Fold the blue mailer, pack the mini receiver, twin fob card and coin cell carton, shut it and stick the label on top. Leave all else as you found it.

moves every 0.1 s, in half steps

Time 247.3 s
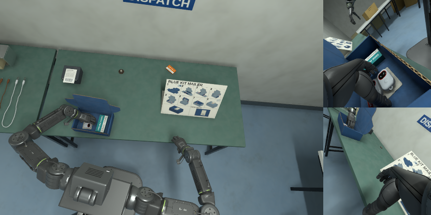C568 R562821310499600503455497589075t513495604i518583605m503583605r490584602l477581590e586761217 L412854353500600500401500513074t513504604i518417605m503417605r489417602l477417588e349786302

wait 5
L498500499
hold
hold
hold
L499478498
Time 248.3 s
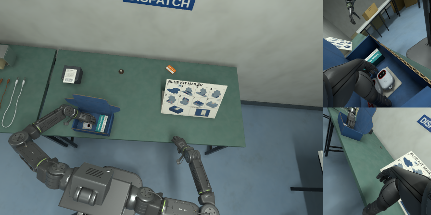C568 R562821310499600503455497589075t513495604i518583605m503583605r490584602l477581590e586761217 L412855353500600500401500513074t513504604i518417605m503417605r489417602l477417588e349786302

L499454498
L498418494
L497394490
L498376486
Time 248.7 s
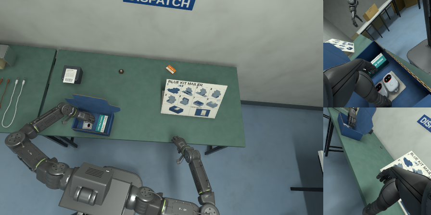C568 R562821310499600503455497589075t513495604i518583605m503583605r490584602l477581590e586761217 L412844352500600500401500513074t513504604i518417605m503417605r489417602l477417588e346782301

L493374483500498500500t500499500i500501500m500501500r500501500l500501500
L473392484500486500500
L447416487499470498500
L427434488501458498500
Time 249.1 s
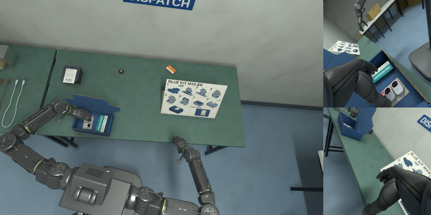C568 R562821310498600503455497589075t513495604i518583605m503583605r490584602l477581590e586761217 L408826350500600501400500506072t513503604i517418605m503418605r489417602l477418588e341773295

L416442489501452496500
L414444490501450498500
L415446491501450498500
L415446493501450498500e481434420
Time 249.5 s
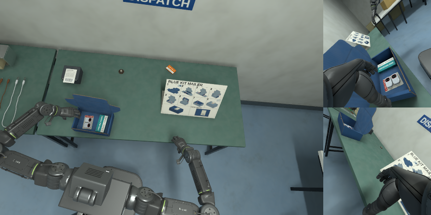C568 R562821310499600503455497589075t513495604i518583605m503583605r490584602l477581590e586761217 L395817349501600502402502479072t513503604i517418605m503418605r489418602l477418588e336760282

L414446496501450498500e488440424
L413446500501450498500
L414446504501450498500
L416448510501452498500
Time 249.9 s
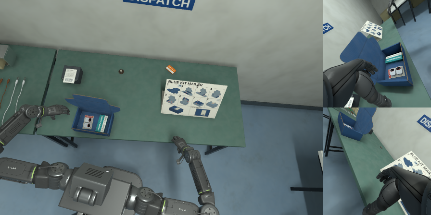C568 R562821310499600503455497589075t513495604i518583605m503583605r490584602l477581590e586761217 L383809349502600503410503456072t513503604i517418605m503418605r489418602l477418588e334750271

L416448518501452498500
L418450526501450498500
L419450532503450497500
L421452537504450499500
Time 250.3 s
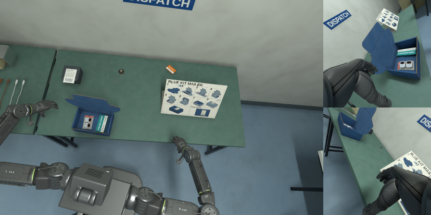C568 R562821310499600503455497589075t513495604i518583605m503583605r490584602l477581590e586761217 L368800353503600504428505430072t513503604i517418605m503418605r489418602l477418588e334746265

L422452541504450499500
L423454545502450499500
L426454549502450499500
L426454551501450498500
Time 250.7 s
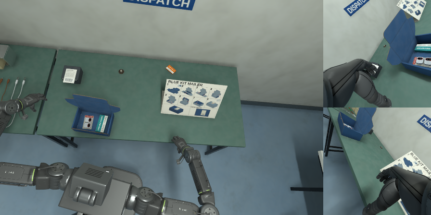C568 R562821310499600503455497589075t513495604i518583605m503583605r490584602l477581590e586761217 L355793360502600506451506413072t513503604i517418605m503418605r489418602l477418588e335743265

L426456551503450497500
L426456550504450499500
L432458547504452499500
L451470534502466499500
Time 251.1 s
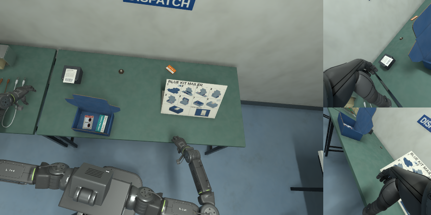C568 R562821310499600503455497589075t513495604i518583605m503583605r490584602l477581590e586761217 L343786369502600508476508403072t513503604i517418605m503418605r489418602l477418588e336743269

L472482518
hold
hold
hold
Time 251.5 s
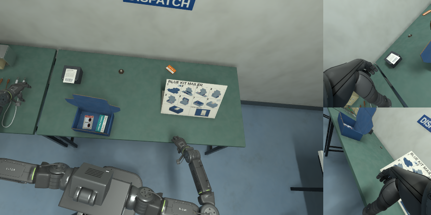C568 R562821310499600503455497589075t513495604i518583605m503583605r490584602l477581590e586761217 L340784371502600508484508402072t513503604i517418605m503418605r489418602l477418588e336743271

hold
B502499498
B508497490
B517494479
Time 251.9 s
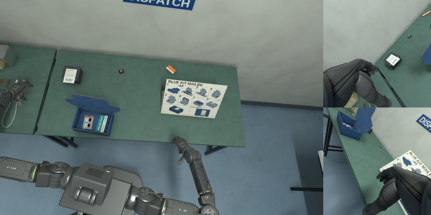C568 R564821309499600503456497590075t513495604i518583605m503583605r490584602l477581590e587761217 L342784373502600508483509402072t513503604i517418605m503418605r489418602l477418588e337743274

B526490469
B534486459
L508500504 B541483450
B547481442
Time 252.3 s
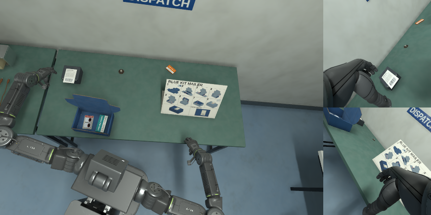C568 R585821307499600503469497595075t513495604i518583605m503583605r490584602l477581589e594761213 L374784402503600508470508405072t513503604i517418605m503418605r489418602l477418588e352743299

B552478436
B556476431
B558474427
B560474425
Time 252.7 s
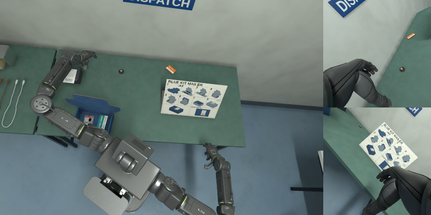C568 R616821299500600503489497599075t513495604i518583605m503583605r490584602l477581590e604761205 L430784436504600507450508414072t513503604i517418605m503418605r489418602l477418588e385743338

B560474426
B558475428
B555476431
B552478436
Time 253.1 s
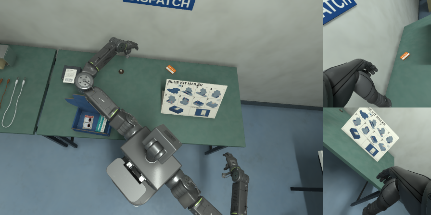C568 R644821284500600503510497599075t513495604i518583605m503583605r490584602l477581590e613761194 L492784457506600506433508426072t513503604i517418605m503418605r489418602l477418588e428743372

B547480442
B540483450
B533487459
B525490469
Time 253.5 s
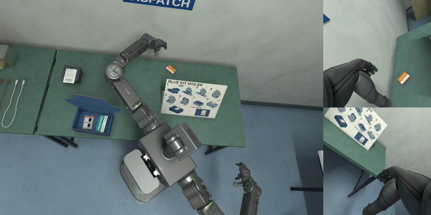C568 R662821270501600503524497597075t513495604i518583605m503583605r490584602l477581590e618761186 L535784463506600505423508436072t513503604i517418605m503418605r489418602l477418588e462742389

B517494480
B508497491
hold
hold
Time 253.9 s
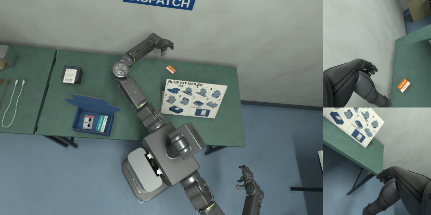C568 R664821268501600503527497596075t513495604i518583605m503583605r490584602l477581590e619761183 L542784464507600505422508438072t513503604i517418605m503418605r489418602l477418588e471742393

hold
hold
hold
hold
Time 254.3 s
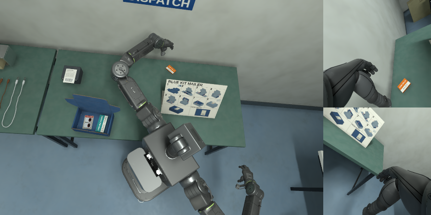C568 R664821268501600503527497596075t513495604i518583605m503583605r490584602l477581590e619761184 L542784464507600505422508438072t513503604i517418605m503418605r489418602l477418588e471743393

hold
hold
hold
hold
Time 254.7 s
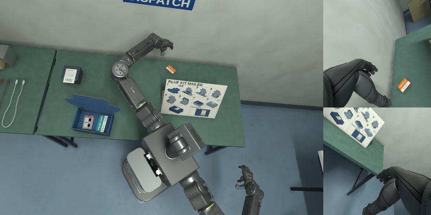C568 R664821268501600503527497596075t513495604i518583605m503583605r490584602l477581590e619761184 L542784464507600505422508438072t513503604i517418605m503418605r489418602l477418588e471743393

L529524514499496502500
L560548529498492503500
L583570541498490503500
L589582547498488503500
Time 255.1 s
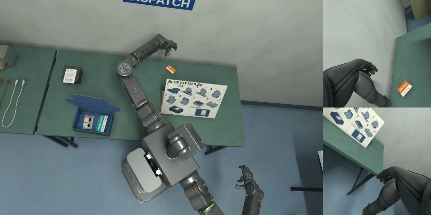C568 R664821268501600503527497596075t513495604i518583605m503583605r490584602l477581590e619761184 L550789468505600504423506436072t513503604i517418605m503418605r489418602l477418588e477750399

L577596542496486502500
L563608535496484502500
L544618523498484503500
L530624512498486506500
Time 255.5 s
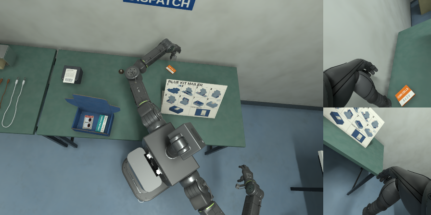C568 R664821268501600503527497596075t513495604i518583605m503583605r490584602l477581590e619761184 L561809474503600501429503430072t513503604i517418605m503418605r489418602l477418588e490774406

L517630504498486506500
L507632500498488503500
L503626499499490502500
L499618497
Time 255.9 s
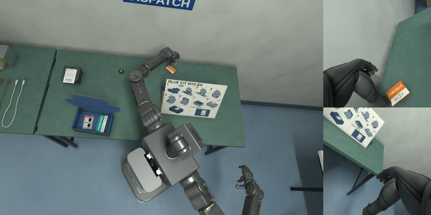C568 R664821268501600503527497596075t513495604i518583605m503583605r490584602l477581590e619761183 L563827475501600500433500426072t513503604i517418605m503418605r489418602l477418588e494783405

L498610499
L498600499
L499572497
L499540497
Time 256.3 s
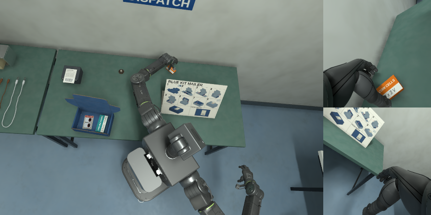C568 R664821268501600503527497596075t513495604i518583605m503583605r490584602l477581590e619761183 L563845475500600500434500425072t513503604i517418605m503418605r489418602l477418588e496790404

L499514497502500501500
hold
hold
L498498499
L497512498500502500500
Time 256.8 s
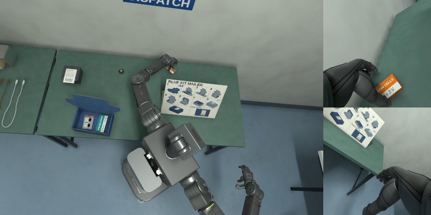C568 R664821268501600503527497596075t513495604i518583605m503583605r490584602l477581590e619761183 L563846475500600500434500425072t513503604i517418605m503418605r489418602l477418588e497791404

L498534496500504500500
L497552493t500497500i500503500m500501500r500502500l500502501
L498554496t500491501i500505501m500503500
L498542496t500497500i500502500m500501500l500501501
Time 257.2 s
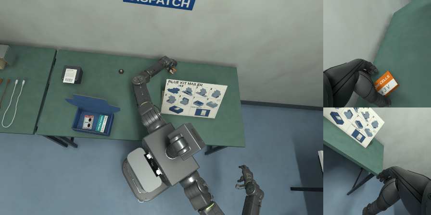C568 R664821268501600503527497596075t513495604i518583605m503583605r490584602l477581590e619761183 L563851474500600500433500426070t513501604i517420605m503418605r489419602l477419589e498794403

L498524499t500501500m500501500l500502501
hold
Li500499500l500500501
L499500497t500496500i500506500m500505500r500505500l500501501
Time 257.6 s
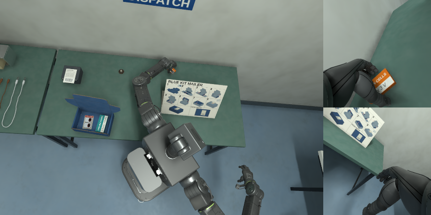C568 R664821268501600503527497596075t513495604i518583605m503583605r490584602l477581590e619761183 L563856474500600500433500426068t513501605i517421605m503420605r489419602l477420590e499796402

Lt500496500l500506502
Lt500496500m500505500r500505500l500504502
L498498499t500496500i500506500m500505500r500505500l500504501
Lt500496500i500506500m500505500r500505500l500506500
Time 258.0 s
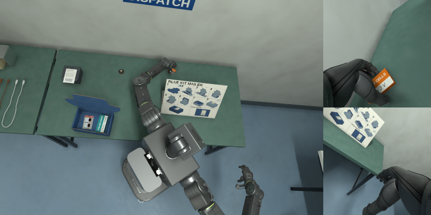C568 R664821268501600503527497596075t513495604i518583605m503583605r490584602l477581590e619761183 L563856474500600500433500426058t513497605i517427605m503425605r489425602l477424591e499796402

Lt500496500i500506500m500505500r500505500
Lt500496500i500505500m500505500r500505500l500505500
Lt500496500i500505500m500505500r500505500l500505500
Lt500496500i500505500m500505500r500505500l500506500
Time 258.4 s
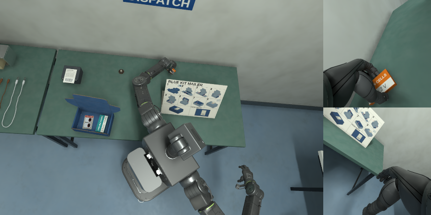C568 R664821268501600503527497596075t513495604i518583605m503583605r490584602l477581590e619761183 L563856474500600500433500426046t513492605i517434605m503432605r489432602l477432592e499796402

Lt500501500i501500500m500505500r500505500
Li500499500m500505500r500505500l500505500
Lm500502500r500505500l500505500
Lt500490500i500505500r500504500l500502500
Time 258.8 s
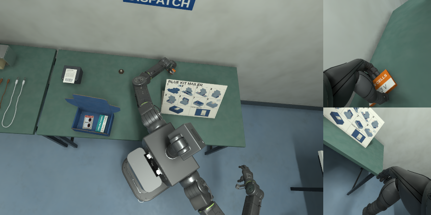C568 R664821268501600503527497596075t513495604i518583605m503583605r490584602l477581590e619761183 L563856474500600500433500426045t513493605i518434605m503437605r489437602l477439592e499796402

Lt501480498i500510499m500501500r500502500
Lt501475496i500512498m500505499r500503499
Lr501504499
Lt500476495i499514497m500509498l500502500
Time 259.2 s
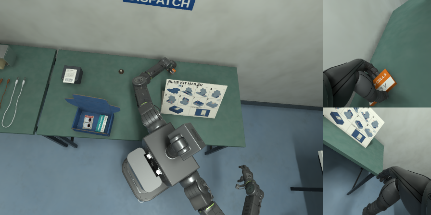C568 R664821268501600503527497596075t513495604i518583605m503583605r490584602l477581590e619761183 L563856474500600500433500426041t514489605i518436605m503436605r489437602l477439592e499796402

Li499515497
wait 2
L498484499
L498466499500502500500e490478508
L498432499500504500500
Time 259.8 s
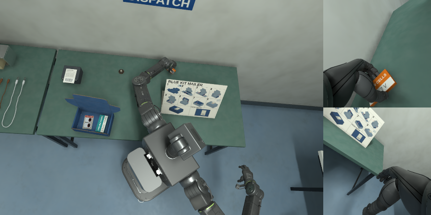C568 R664821268501600503527497596075t513495604i518583605m503583605r490584602l477581590e619761183 L563855474500600500433500426040t514490605i517437605m503437605r490438602l477441592e499795403

L499404497500506500500
L498384496500508500500
L494376494500508500500
L488374490498510499500
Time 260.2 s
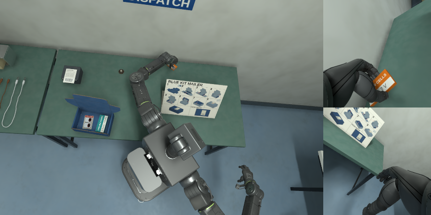C568 R664821268501600503527497596075t513495604i518583605m503583605r490584602l477581590e619761183 L563838474500600501430500429040t514490605i517437605m503437605r490438602l477441592e494786405

L479376484498510499500
L465382473498510499500
L456394465500510500500
L464426467
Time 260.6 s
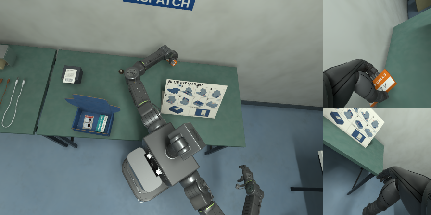C568 R664821268501600503527497596075t513495604i518583605m503583605r490584602l477581590e619761184 L558819471500600501426500432040t514490605i517437605m503437605r490438602l477441592e486773405

L480458480
hold
Lt499476495i500514497
hold
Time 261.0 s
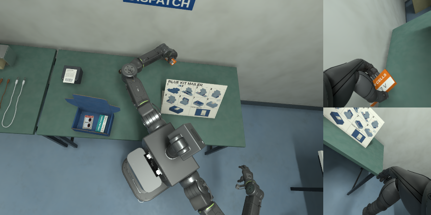C568 R664821268501600503527497596075t513495604i518583605m503583605r490584602l477581590e619761184 L556814468500600500425500434040t514490605i517437605m503437605r490438602l477441592e483764404

L497498498
hold
hold
R499496497 L499494497
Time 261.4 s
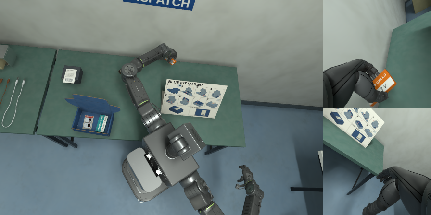C568 R664821268501600503527497596075t513495604i518583605m503583605r490584602l477581590e619761183 L556814469500600500425500434040t513490605i517437605m503437605r490438602l477441592e483764404

R498486499e502488501 L498486499e500488500
R498472499e502472501 L498470499e500472500
R498454499e502454501 L497454498e500454500
R499440497e500446500 L498438496e500446500
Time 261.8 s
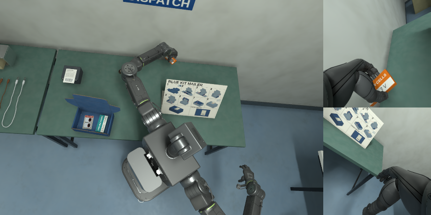C568 R664817268501600503527497596075t513495604i518583605m503583605r490584602l477581590e619757183 L556810469500600500425500434040t513490605i517437605m503437605r490438602l477441592e483760404

R499432497e500444500 L498432496e500444500
R499436497e500446500 L499434497e500448500
R498440499e500446500 L498440499e500448500
R498444499e502446501 L498444499e500448500
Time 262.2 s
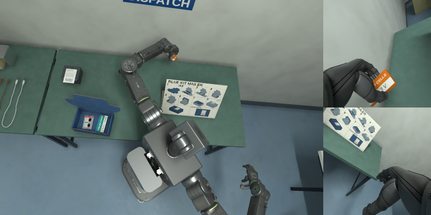C568 R664807268501600503527497596075t513495604i518583605m503583605r490584602l477581590e619748183 L556800469500600500425500434040t513490605i517437605m503437605r490438602l477441592e483751404

R498446499e502446501 L498444499e500446500
R498444499e502444501 L499442497e500444500
R499440497e500440500 L499438497e500442500
R499438497e500440500 L498438496e500442500
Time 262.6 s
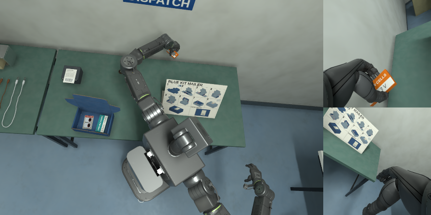C568 R664799268501600503527497596075t513495604i518583605m503583605r490584602l477581590e619739183 L556792469500600500425500434040t513490605i517437605m503437605r490438602l477441592e483742404

R499444497e500444500 L497444498e500446500
R497448498e502448501 L497446498e500448500
R498456499e502450501 L498454499e502452501
R498468499e503460502 L499466497e502462501
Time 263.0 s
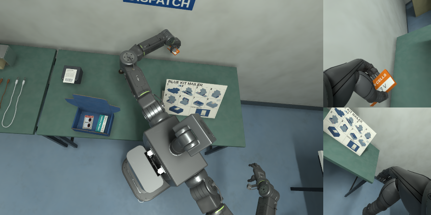C568 R664789268501600503527497596075t513495604i518583605m503583605r490584602l477581590e619730183 L556782469500600500425500434040t513490605i517437605m503437605r490438602l477441592e483733404

L499482497
hold
Lr499503500
hold
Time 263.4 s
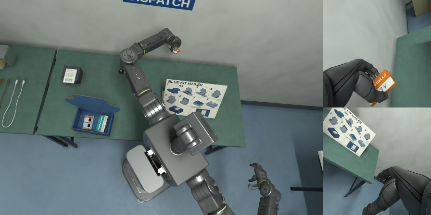C568 R664787268501600503527497596075t513495604i518583605m503583605r490584602l477581590e619727184 L556780469500600500425500434040t513490605i517437605m503437605r490438602l477441592e483730404

hold
B499501501
B495504506
B488508513
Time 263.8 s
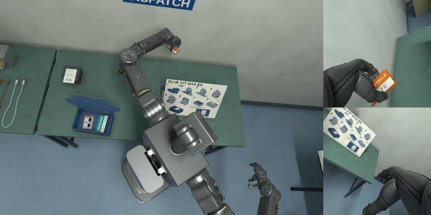C568 R664787268501600503527497596075t513495604i518583605m503583605r490584602l477581590e619727184 L555780469500600500425500434040t513490605i517437605m503437605r489438602l477441592e481730404

B481513521
B475518528
B469522535
B463526542
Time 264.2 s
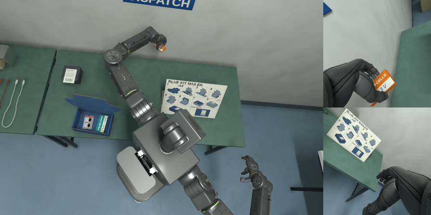C568 R651787280501600503518496598075t513495604i518583605m503583605r490584602l477581590e613727192 L526780470499600500431500427040t513490605i517437605m503437605r489438602l477441592e459729399

B458529548
B454531552
B450534556
B446536560
